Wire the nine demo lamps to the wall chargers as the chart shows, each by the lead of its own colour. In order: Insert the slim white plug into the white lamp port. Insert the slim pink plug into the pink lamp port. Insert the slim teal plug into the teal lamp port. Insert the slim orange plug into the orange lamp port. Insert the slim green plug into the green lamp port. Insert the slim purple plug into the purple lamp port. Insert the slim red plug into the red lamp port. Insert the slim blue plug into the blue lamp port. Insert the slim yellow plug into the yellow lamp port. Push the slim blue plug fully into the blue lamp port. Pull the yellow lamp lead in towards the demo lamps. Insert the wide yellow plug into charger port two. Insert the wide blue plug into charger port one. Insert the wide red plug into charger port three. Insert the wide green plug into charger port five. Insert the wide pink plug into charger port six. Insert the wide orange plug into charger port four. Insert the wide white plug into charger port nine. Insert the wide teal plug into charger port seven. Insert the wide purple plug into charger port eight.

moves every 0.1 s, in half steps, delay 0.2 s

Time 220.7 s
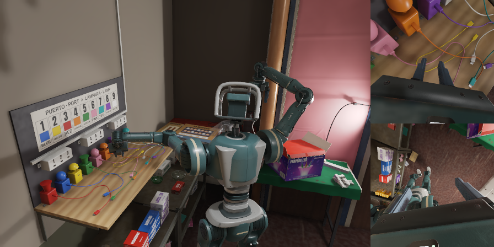C520 R609606618500600501596500529110e656583569 L395690609486582555597500524030e477652593

L565506593501538501500
L563506592501538499500
L560504589501536499500
L556504582503532500500e503490503
L544504563503526500500
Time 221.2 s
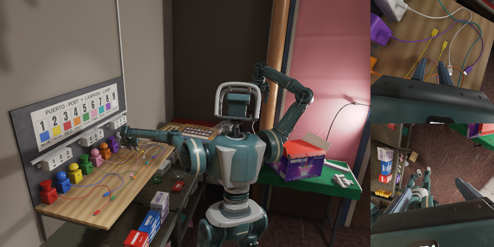C520 R609606618500600501596500529110e656583569 L413692635507582557599500488030e484653595

L529502542500518500500
L512500519500508500500
L503500506
hold
hold
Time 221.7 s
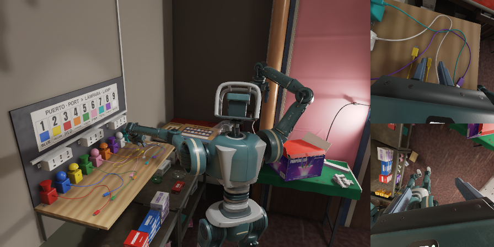C520 R609606618500600501596500529110e656583569 L423693650519582555595500467030e483652595

hold
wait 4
L496518504500496500493
L493538510499494501492
L494544508497494500500
L497538506
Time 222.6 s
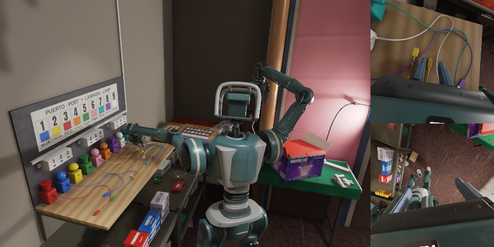C520 R609606618500600501596500529110e656583569 L422695651518581555595500469030e483653595

L499534504
L500528503
L501516501
hold
hold
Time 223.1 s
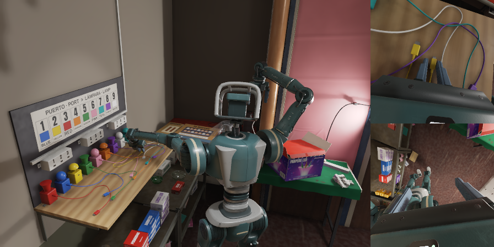C520 R609606618500600501596500529110e656583569 L421704652517582555596500471022e482658594

L500498500501500501478
hold
L500500500500500500500
hold
hold
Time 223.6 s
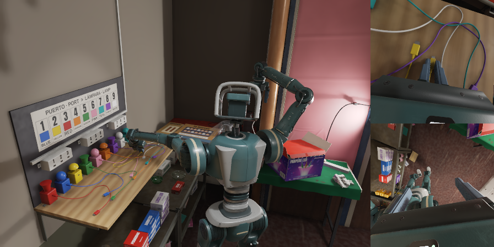C520 R609606618500600501596500529110e656583569 L421705652516582555596500471012e483658594

hold
L500472500
L500442500
L500416500e500452506
L500402500
L500394500503500497500
L499392499507500496500
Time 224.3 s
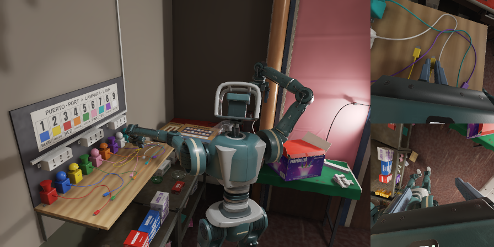C520 R609606618500600501596500529110e656583569 L421694652516582555596500471012e483652595

L499392499514500495500
L500390500521500493500e492442494
L500390500524496493500e497444494
L499388499524492493500e506442492
L499388499526486495500
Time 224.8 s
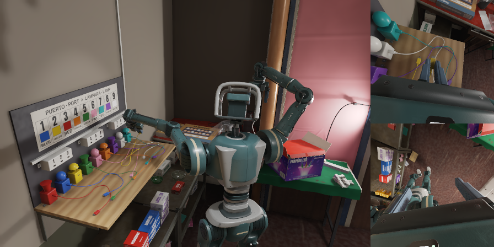C520 R609606618500600501596500529110e656583569 L421665652519575563596500471012e481638594

L497388497526480495500
L495390491526478495500
L488394479524478496500
L481402460523480498500
L473410446521480499500e510456485
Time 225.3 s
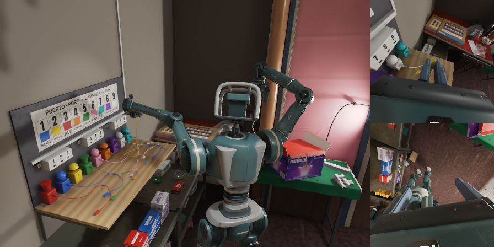C520 R609606618500600501596500529110e656583569 L421634651512557581599500485012e485624592

L469414439520480498500e505454482
L470414437518480499500e502458482
L470414437518480502500e500460480
L469414439520482503500
L470414440521488502500
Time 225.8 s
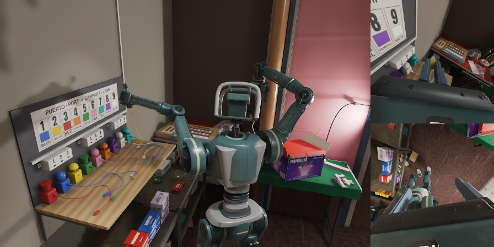C520 R609606618500600501596500529110e656582569 L414609636496540592600500505012e488613588

L469414439521494502500
L464416437520498503500
L462416437520500503500e459454448
L459418437518500502500
L457418438517500503500
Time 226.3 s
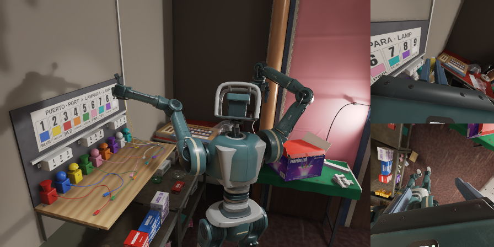C520 R609606618500600501596500529110e656583569 L406586619486522597599500514012e482602580

L456420440514500503500
L456420440511500500500
L457420438
L460424441504498501500
L466436450
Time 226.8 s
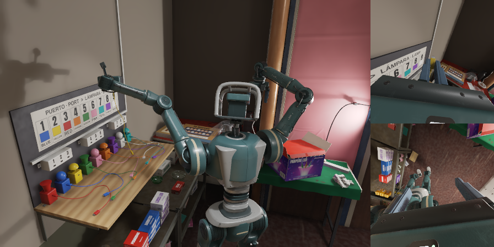C520 R609606619500600501596500529110e656583569 L394564603487508599599500513012e468592562

L474452464
L486474483
L496490496
hold
hold
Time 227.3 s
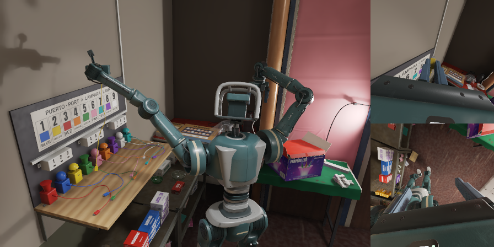C520 R609606618500600501596500529110e656583569 L386550591486507599599500514012e455591540

hold
hold
hold
hold
hold
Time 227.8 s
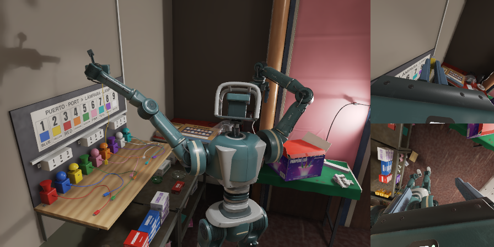C520 R609606618500600501596500529110e656583569 L386550591486506599599500514012e455591540

hold
hold
hold
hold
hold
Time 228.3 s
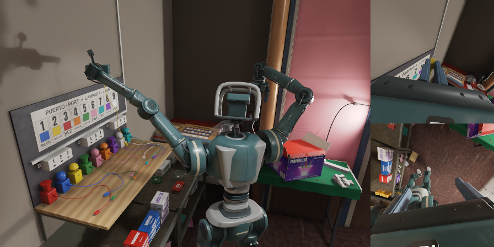C520 R609606618500600501596500529110e656583569 L386550591486506599599500514012e455591540

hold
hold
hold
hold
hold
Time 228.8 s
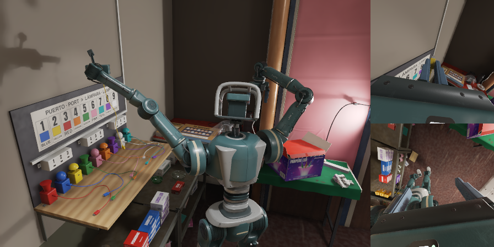C520 R609606618500600501596500529110e656583569 L386550591486507599599500514012e455591540

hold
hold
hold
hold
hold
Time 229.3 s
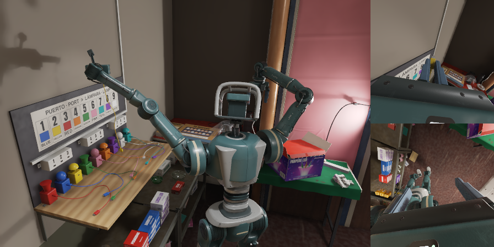C520 R609606618500600501596500529110e656583569 L386550591486507599599500514012e455591540

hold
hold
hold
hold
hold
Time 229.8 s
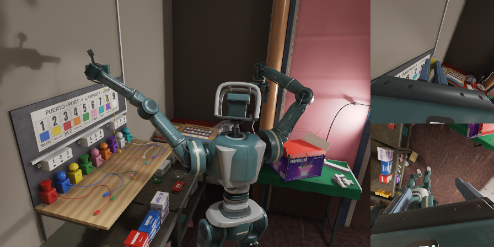C520 R609606618500600501596500529110e656583569 L386550591486507599599500514012e455591540

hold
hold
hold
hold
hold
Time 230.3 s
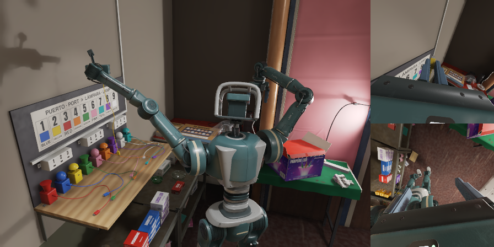C520 R609606618500600501596500529110e656583569 L386550591486507599599500514012e455591540

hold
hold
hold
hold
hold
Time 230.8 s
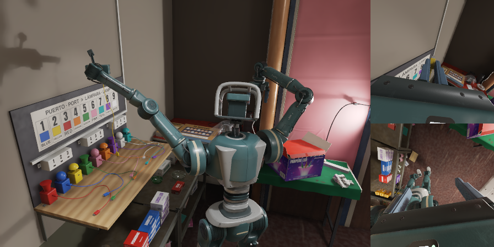C520 R609606618500600501596500529110e656583569 L386550591486507599599500514012e455591540

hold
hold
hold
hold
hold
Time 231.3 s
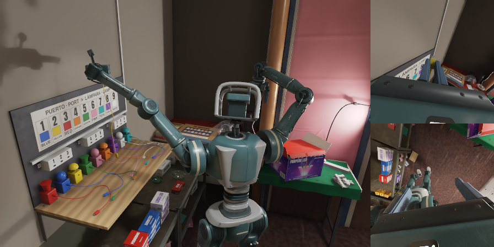C520 R609606618500600501596500529110e656583569 L386550591486507599599500514012e455591540

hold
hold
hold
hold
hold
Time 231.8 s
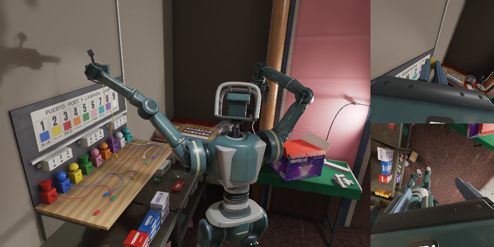C520 R609606618500600501596500529110e656583569 L386550591486507599599500514012e455591540

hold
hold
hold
L506500486500496500500
L512500472500494500500
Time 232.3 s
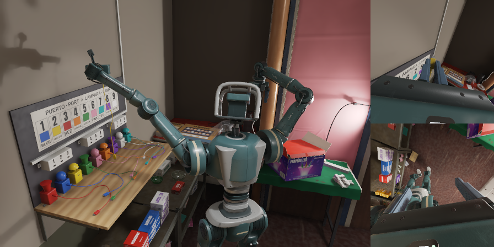C520 R609606618500600501596500529110e656583569 L386550591486507599599500514012e455591540

L518498464500488500500e545476529
L519500457497484500500e548476529
L521500452497484500500e545480526
L521500452500484500500
L522502448500486500500
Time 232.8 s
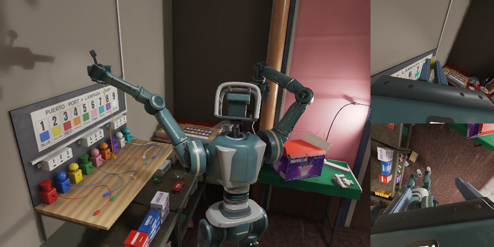C520 R609606618500600501596500529110e656583569 L389550584478507597597500522012e463586546

L525504440499486499500
L530504427499486499500
L534506420500484500500
L536506419500484500500e533484499
L533508424500484500500e528486495
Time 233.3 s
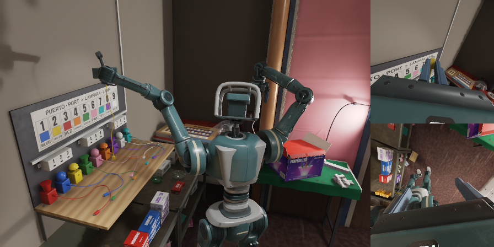C520 R609606618500600501596500529110e656583569 L396550568464507593593500536012e473583551

L527508435499484499500e520490498
L521508447499486499500e516494499
L519508454499488501500e520488492
L519508454499490501500e524486485
L519508454500494500500e519486482
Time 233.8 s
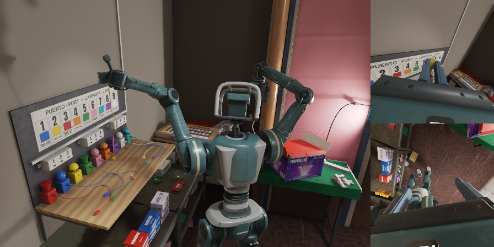C520 R609606618500600501596500529110e656583569 L405552549450507587587499550012e480580551

L518506458500496500500e510490485
L510506471e509492486
L507508482e512492486
L506520497e516494499
L504534507e514500512
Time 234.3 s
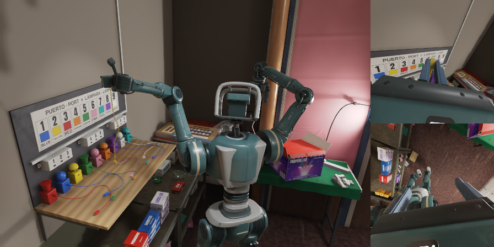C520 R609606618500600501596500529110e656583569 L409554538445507584584500555012e484577547

L503538511e517500512
L500534511e520498506
L501524507e514498503
L501520504
L501520504
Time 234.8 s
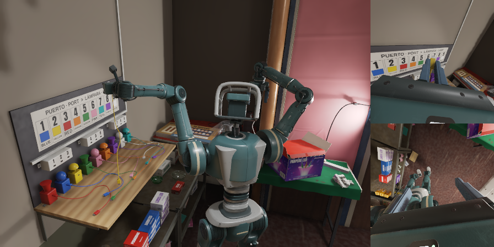C520 R609606619500600501596500529110e656583569 L410562539446507584584500555012e489576548

L500520506
L501518507
L503516506
L501516504e508500503
L500518506e510498499
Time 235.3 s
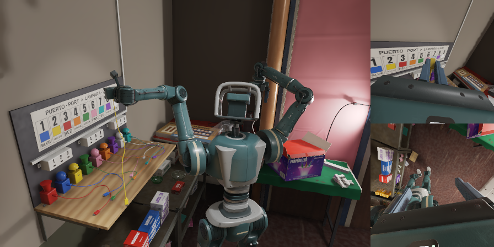C520 R609606618500600501596500529110e656583569 L411568540445507583584500555012e489577551

L500512503e507498499
hold
hold
hold
hold
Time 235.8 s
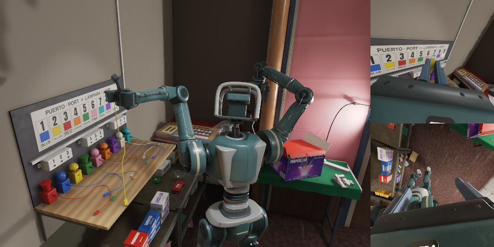C520 R609606618500600501596500529110e656583569 L411571541446507584584500555012e491576551

hold
hold
hold
L504524521496500496500e511504517
L508550545490500493500e528508529
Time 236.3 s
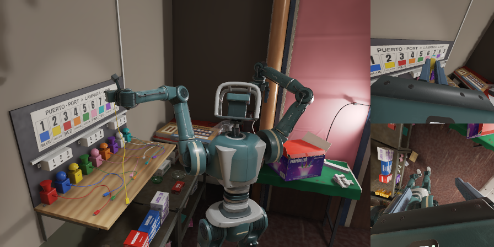C520 R609606618500600501596500529110e656583569 L411571541446507584584500555012e491576551

L510568565485500490500e533518546
L511578572482500490500e524530560
L511584575480504488500e516536563
L511586575480510488500e520526544
L513586577480516488500e521518527
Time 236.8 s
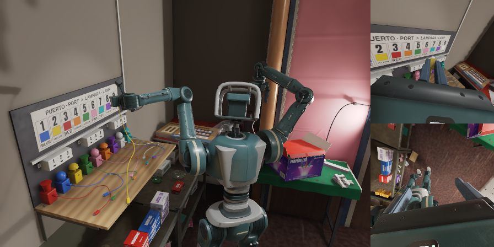C520 R609606618500600501596500529110e656583569 L413584553446519582584500555012e496580561

L514584575482520490500e511520529
L514582575482518490500e505530537
L511584572482514490500e505538543
L502590559480504491500e505544545
L486594541480496491500e496546545
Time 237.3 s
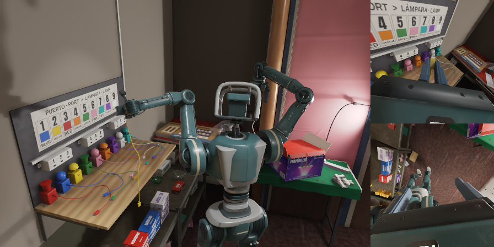C520 R609606618500600501596500529110e656583569 L416607574461538584590500543012e500587571

L466594508480486491500e478540535
L448594478480480491500
L439592462482478490500
L440592461482478490500
L441592462482478490500e442554520
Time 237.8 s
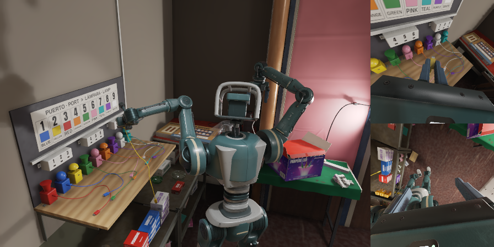C520 R609606619500600501596500529110e656582569 L410632581460556573588500548012e496599581

L441590462483478488500
L440590463483476486500
L440590463485474487500
L443586463486470488500
L446578464486468488500
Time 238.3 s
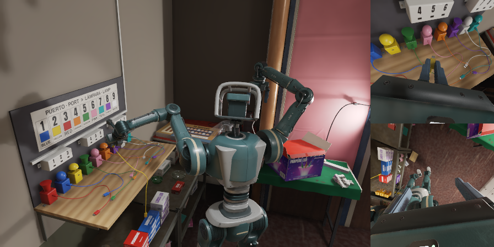C520 R609606618500600501596500529110e656583569 L394657570455571554576499565012e480612585

L438574465489468488500e456542495
L431574463493468490500
L426574463497470494500
L423570463499470499500
L424562473499472501500
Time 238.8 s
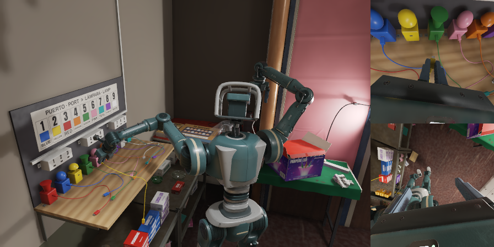C520 R609606618500600501596500529110e656583569 L377679560451581532554499584012e467625585

L430550487500476503500
L443532499501482501500
L460518508501488501500e482514487
L480506508500494500500
hold
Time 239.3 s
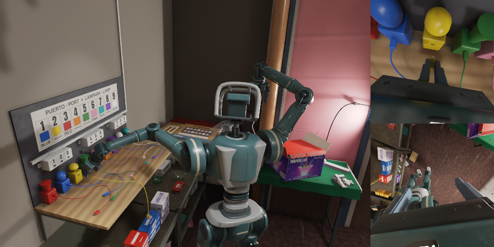C520 R609606618500600501596500529110e656583569 L358694554446582520533499594012e454638579

hold
hold
hold
hold
hold
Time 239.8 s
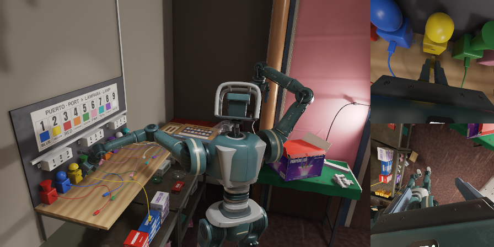C520 R609606618500600501596500529110e656583569 L356695555445582518531500595012e453638578

hold
hold
hold
hold
L489498500
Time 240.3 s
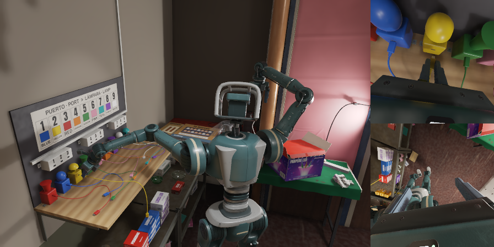C520 R609606618500600501596500529110e656583569 L356694555445582518531499595012e453638578

L480496500
L482498498
L487500501
L491502503
L493502501
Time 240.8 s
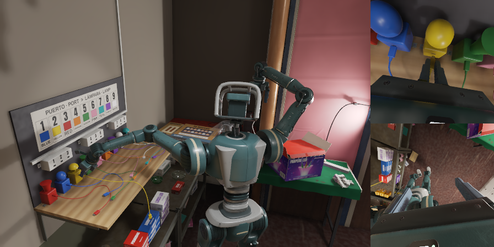C520 R609606618500600501596500529110e656583569 L353694555445582518531499595012e451639576

L491502503500500503500
L489502505
L486502505
L481504507
L481504507
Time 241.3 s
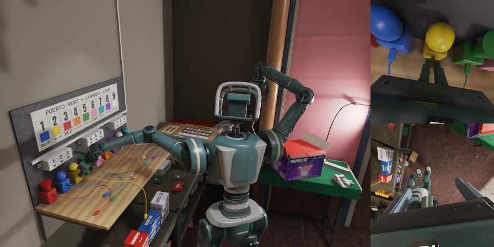C520 R610606618500600501596500529110e656583569 L351694556445582518531500595012e450639575

L481504507
L486504505
hold
hold
hold
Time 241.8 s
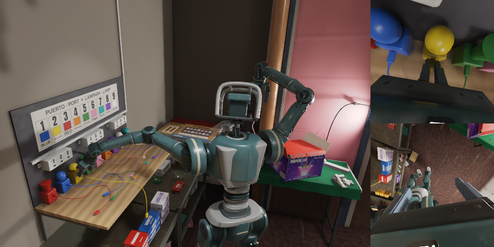C520 R610606618499600501596500529110e656583569 L350694556446582518531500595012e449640574

L494502503
L503500500
L504500499
hold
hold
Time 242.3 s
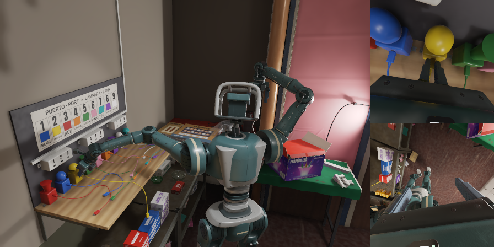C520 R609606618500600501596500529110e656583569 L350694556445581518531500595012e450640575

hold
hold
L504500499500500497518
hold
hold
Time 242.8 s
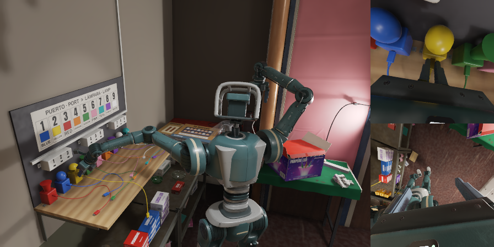C520 R609606618500600501596500529110e656583569 L350694556444581518531500595012e450640575

L500500500
hold
hold
L501496499
L513480496
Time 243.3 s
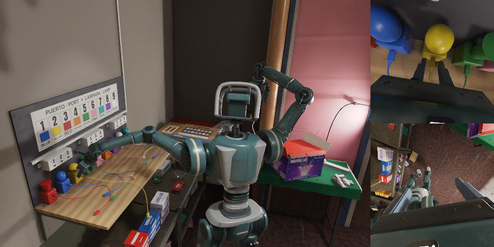C520 R609606618500600501596500529110e656583569 L351694556445582518531500595030e450640575

L523466489
L525460471e508468503
L517466451e497470491
L493480432e475484471
L473492423e458494454
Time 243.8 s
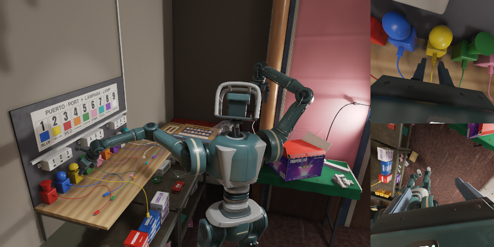C520 R609606619500600501596500529110e656583569 L355687552445581518531500595030e452635577

L462498429e454500447
L460498441e459506448
L464498465e468508458
L472498485e482504473
L485498495499500501500
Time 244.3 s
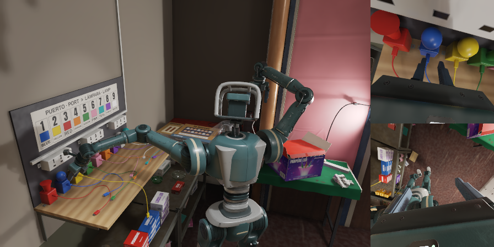C520 R609606618500600501596500529110e656582569 L348685534445582518531500595030e443634565

hold
hold
hold
hold
hold
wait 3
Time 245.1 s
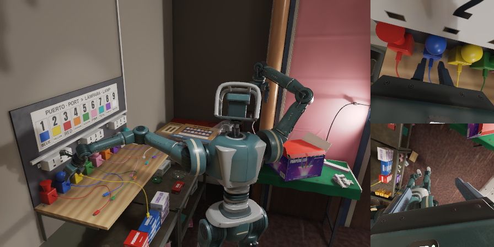C520 R609606618500600501596500529110e656583569 L345685533445582518531500595030e440634561

L496520501503500506500
L494540503505500514500
L496544501
L497534503501500504500
L499520501
hold
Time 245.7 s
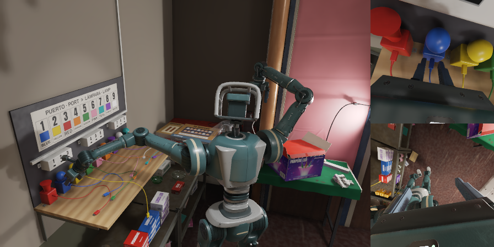C520 R609606618500600501596500529110e656583569 L344692533440577519531500595030e440637562

hold
L500500500500500500470
hold
hold
hold
